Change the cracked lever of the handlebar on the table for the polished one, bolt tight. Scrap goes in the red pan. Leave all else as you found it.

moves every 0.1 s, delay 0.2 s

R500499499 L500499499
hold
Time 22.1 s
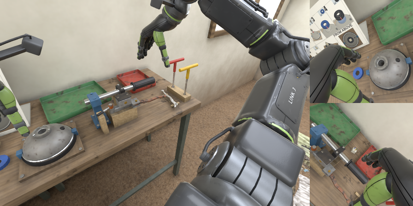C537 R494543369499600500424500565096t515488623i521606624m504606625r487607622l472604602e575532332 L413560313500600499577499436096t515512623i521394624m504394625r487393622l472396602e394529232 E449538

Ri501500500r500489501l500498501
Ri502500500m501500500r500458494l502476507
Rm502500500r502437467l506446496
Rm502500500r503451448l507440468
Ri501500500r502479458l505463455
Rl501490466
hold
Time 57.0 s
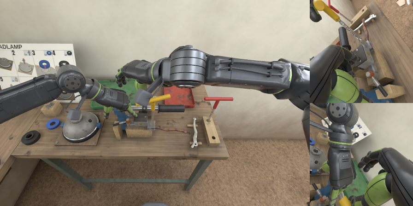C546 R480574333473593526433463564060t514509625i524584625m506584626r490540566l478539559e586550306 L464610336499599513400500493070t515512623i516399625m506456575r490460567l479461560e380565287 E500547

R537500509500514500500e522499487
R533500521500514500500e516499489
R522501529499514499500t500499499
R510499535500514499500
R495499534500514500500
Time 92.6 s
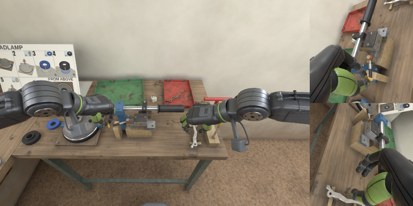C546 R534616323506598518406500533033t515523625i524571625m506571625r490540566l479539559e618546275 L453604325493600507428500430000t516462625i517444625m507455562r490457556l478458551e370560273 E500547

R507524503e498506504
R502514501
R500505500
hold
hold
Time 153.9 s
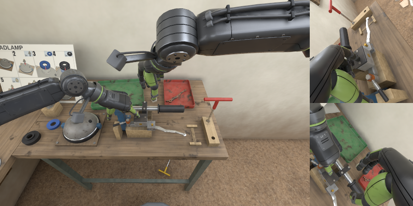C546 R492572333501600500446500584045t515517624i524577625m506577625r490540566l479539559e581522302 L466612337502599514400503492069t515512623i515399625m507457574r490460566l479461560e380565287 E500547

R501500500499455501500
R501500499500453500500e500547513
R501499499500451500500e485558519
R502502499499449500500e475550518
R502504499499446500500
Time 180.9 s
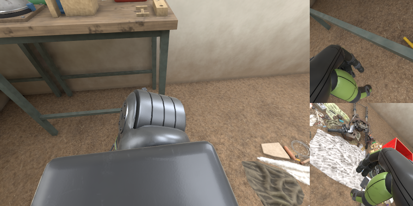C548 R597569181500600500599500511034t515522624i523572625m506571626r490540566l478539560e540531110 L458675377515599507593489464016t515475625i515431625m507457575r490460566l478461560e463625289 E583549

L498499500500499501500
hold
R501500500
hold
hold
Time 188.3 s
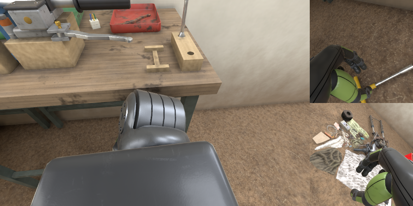C548 R597569181500600500599500511034t515522624i523572625m506571626r490540566l478539560e540531110 L477716359512599508593491465034t515478624i524429626m506429625r490460566l479461559e466627287 E583549

L499515495498500504500
L499521493497500505500
L499525492497500505500
L498527493497500504500
L498525495498500503500
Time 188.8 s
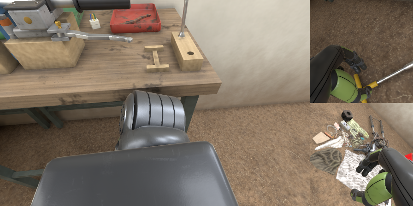C548 R597569181500600500599500511034t515522624i523572625m506571626r490540566l478539560e540531110 L476725356506600505593496465034t515478624i524429626m506429625r490460566l479461559e472628290 E583549

L499523496499500502500
L500518499
L501513500
L501508500
hold
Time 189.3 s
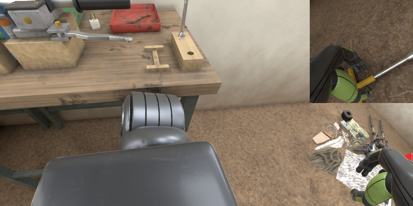C548 R597569181500600500599500511034t515522624i523572625m506571626r490540566l478539560e540531110 L475736354503600503594498465034t515478624i524429626m506429625r490460566l479461559e480630298 E583549

hold
hold
hold
L499501500
L499502500
L500503500
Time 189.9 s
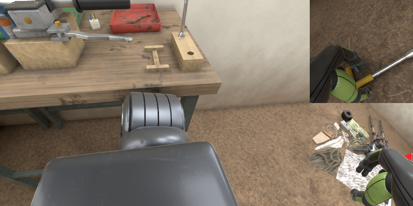C548 R597569181500600500599500511034t515522624i523572625m506571626r490540566l478539560e540531110 L475737354503600503594498465034t515478624i524429626m506429625r490460566l479461559e481630299 E583549

L501504500
L501504500
L500503500
L500503500
L500503501
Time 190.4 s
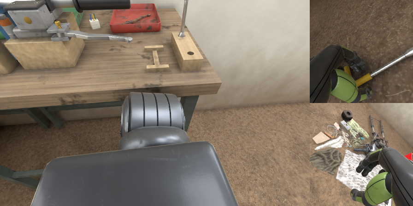C548 R597569181500600500599500511034t515522624i523572625m506571626r490540566l478539560e540531110 L475739354503600503594498465034t515478624i524429626m506429625r490460566l479461559e483630301 E583549

L500504500
L500500500
Lm501498501
hold
hold
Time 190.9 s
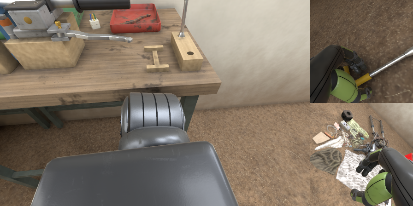C548 R597569181500600500599500511034t515522624i523572625m506571626r490540566l478539560e540531110 L475740354503600503594499465034t515478624i523429626m506430625r490460566l479461559e484630302 E583549

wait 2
Lt500499500i500503499m500500501
L501500500t500495500i500506499m500504500
Li500505500m500505500
Lt500496500i500504500m500505500
Lt500496500i500504500m500505500
Lt500496500i500505500m500505500
Lt500496500i500504500m500506500
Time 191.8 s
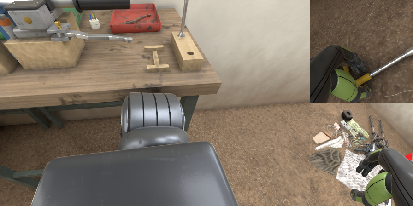C548 R597569181500600500599500511034t515522624i523572625m506571626r490540566l478539560e540531110 L475740354503600503594499465023t515473624i524436625m506433626r490460566l479461559e484630302 E583549

Lt500496500i500504500m500506500
Lt500496500i500505500m500506499
Lt500496500m500507499
Lt500496500i500500499m500506500
Lt500499500i500502500m500501500
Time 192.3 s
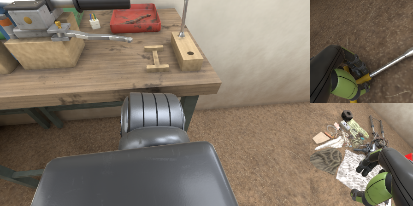C548 R597569181500600500599500511034t515522624i523572625m506571626r490540566l478539560e540531110 L475740354503600503594499465011t515467624i524441626m507440625r490460566l479461559e484630302 E583549

Lt501486496i499508498m499505497r500500498l500500499
Lt503474489i497514495m499511493r500500497l500500497
Lt504468484i496518492m499515491r500500497
Lt504469485m499515492r500500497l501500497
L500501499i497519492m498516492r500500497
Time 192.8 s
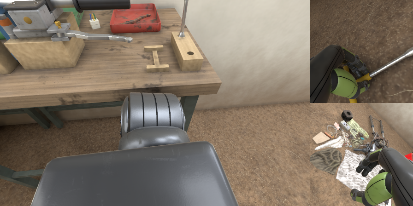C548 R597569181500600500599500511034t515522624i523572625m506571626r490540566l478539560e540531110 L475740354503600503594498465007t515464624i523442626m507442625r490460564l479461557e484630302 E583549

Lr500500497l501499498
Lr500500497l500500498
hold
L500500500r500499497l500500498
hold
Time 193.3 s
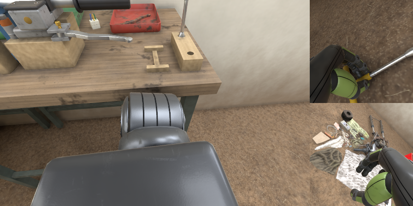C548 R597569181500600500599500511034t515522624i523572625m506571626r490540566l478539560e540531110 L475740354503600503594498465007t516464624i525443626m507442625r490460559l479460554e484630302 E583549

L500501500
Lr500499499l500499499
hold
hold
Lr499499499l500499499
L500500500
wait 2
L500498500
L500495500
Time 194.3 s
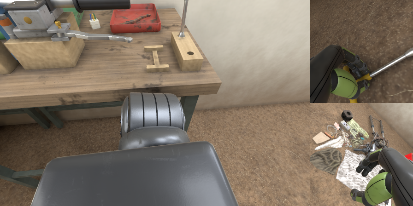C548 R597569181500600500599500511034t515522624i523572625m506571626r490540566l478539560e540531110 L475740354503600503594498465006t516464624i525443626m507443625r490458556l478458551e483630302 E583549

L500492500
L500491499t503479491i497509496m499511495r500499500
L499489499t502486494i497508497l500500501
L499487501t502485493i497509496r500500501
L499491500t500505504i500501501m500500503r500502510l501503509
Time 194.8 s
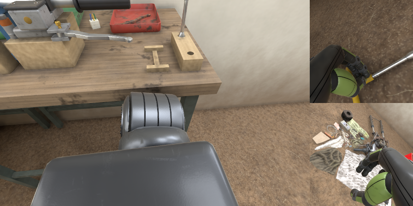C548 R597569181500600500599500511034t515522624i523572625m506571626r490540566l478539560e540531110 L475736354503600503594498465000t515454620i524449624m506449622r490457556l478458551e479630297 E583549

Lt500504504
Lt500502503r500501507
Lt500495498i499504498m500503498r500500501l500500501
Lt500498498i499501499m500500498
Lt500506500i500495500m500494500
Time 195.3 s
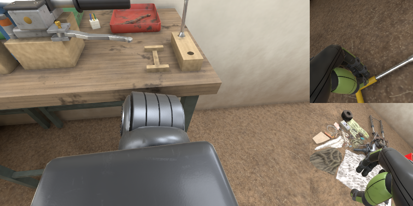C548 R597569181500600500599500511034t515522624i523572625m506571626r490540566l478539560e540531110 L475733354503600503594498465000t515457624i524448626m506449626r490460566l479461560e477630295 E583549

Lt500513501i501489501m500488501r500500501
Lt500514501i501488500m500488501
Li500492500
hold
Li499499500
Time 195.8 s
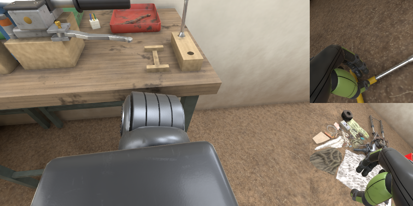C548 R597569181500600500599500511034t515522624i523572625m506571626r490540566l478539560e540531110 L475733354503600503594498465017t515469624i525437625m506437625r490460566l479461559e477630295 E583549

hold
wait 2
L501501500500500501500
L501502500500500502500
L502504500500500504500
L502505500500500505500
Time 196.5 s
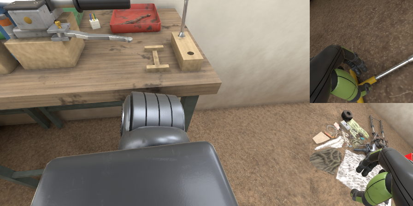C548 R597569181500600500599500511034t515522624i523572625m506571626r490540566l478539560e540531110 L475734354502600503594500465021t515471624i524435625m506435625r490460566l479461559e478630296 E583549

L502507501500500504500
L501509501
L501509500500501501500
L500506499
L500503500
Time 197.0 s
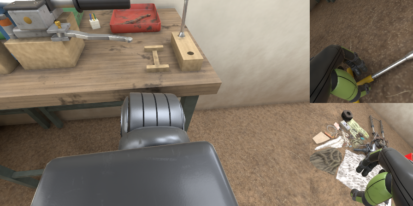C548 R597569181500600500599500511034t515522624i523572625m506571626r490540566l478539560e540531110 L476738354496600503593505464021t515471624i524435625m506435625r490460566l479461559e485630302 E583549

L500501500
hold
hold
hold
L500501500
L500502500
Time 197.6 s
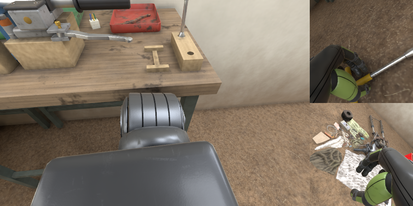C548 R597569181500600500599500511034t515522624i523572625m506571626r490540566l478539560e540531110 L475739354496600503593505464021t515471624i524435625m506435625r490460566l479461559e486630303 E583549

L501503500
L500503500
L500500500
hold
hold
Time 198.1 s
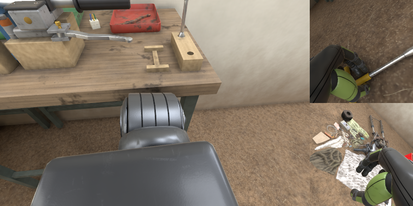C548 R597569181500600500599500511034t515522624i523572625m506571626r490540566l478539560e540531110 L475740354496600503593505464021t515471624i524435625m506435625r490460566l479461559e487630305 E583549

hold
Lt500500501
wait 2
L500501500
L500503500499500499500
Lt501501500
hold
Lt503501500
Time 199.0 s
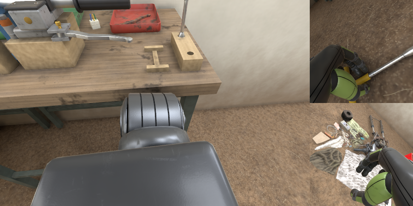C548 R597569181500600500599500511034t515522624i523572625m506571626r490540566l478539560e540531110 L476740355498600503593503464020t513471625i524435625m506435625r490460566l479461559e487630305 E583549

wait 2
Lt502496500i500504500m500505500
hold
Lt501496500i500505500m500505500
Lt502496500i500505500m500501500
Lt502495500i500505500
Lt502495500i500501500
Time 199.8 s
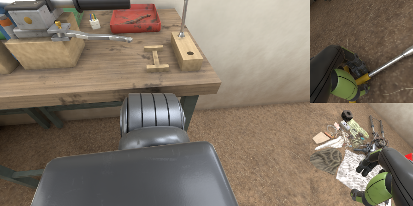C548 R597569181500600500599500511034t515522624i523572625m506571626r490540566l478539560e540531110 L476740355498600503593503464015t513470624i524440625m506440626r490460566l479461559e487630305 E583549

L498502498t502494500i500499500
L498502498t502493500
L498501498500499501500t502492500
Lt502494498i500503499m500502499
L497502499t502489496i499506498m500505498r500500498l500499499
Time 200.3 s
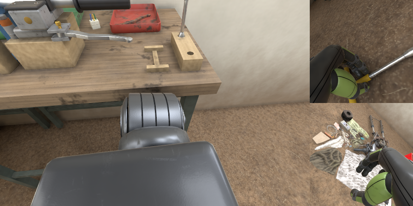C548 R597569181500600500599500511034t515522624i523572625m506571626r490540566l478539560e540531110 L476740355498600503593503464012t513468626i524441626m506440626r490460566l479461559e487630304 E583549

Lt503483494i498508497m500507497r500500497l501500497
Lr500500497l501499497
Li499505498m500504498r500500497
L497502499r500500497l501499498
Lr500500497l500500498
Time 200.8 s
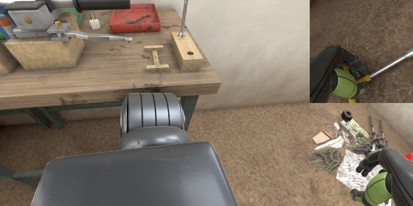C548 R597569181500600500599500511034t515522624i523572625m506571626r490540566l478539560e540531110 L476740354498600503593502464009t513467625i523444625m506443624r490459563l479460556e487630304 E583549

Lr500500497l500500498
Lr500499497l500500498
hold
Lr500499497l500499498
hold
hold
